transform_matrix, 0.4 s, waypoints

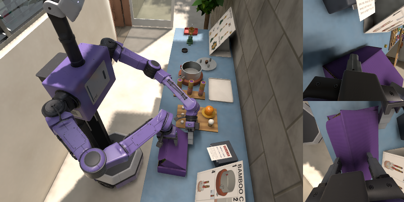R 539 -110 153, 14 2 -99, 98 11 14, 69. L 653 -32 70, 18 -72 -67, -16 -69 71, 0. Base. Camera 625 -560 1042, -22 60 -77, 95 30 -4
right matrix: -0.116 0.984 0.137 0.539 0.993 0.114 0.016 -0.110 0.001 0.138 -0.991 0.153; gripper: 0.069
left matrix: 0.971 -0.158 0.178 0.653 0.021 -0.689 -0.724 -0.032 0.237 0.707 -0.666 0.070; gripper: 0.000
base: 0.000 0.000 0.000

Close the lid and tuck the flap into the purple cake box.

right matrix: -0.114 0.883 0.455 0.536 0.993 0.102 0.052 -0.110 0.000 0.458 -0.889 0.131; gripper: 0.053
left matrix: 0.972 -0.157 0.177 0.653 0.021 -0.690 -0.724 -0.033 0.236 0.707 -0.667 0.069
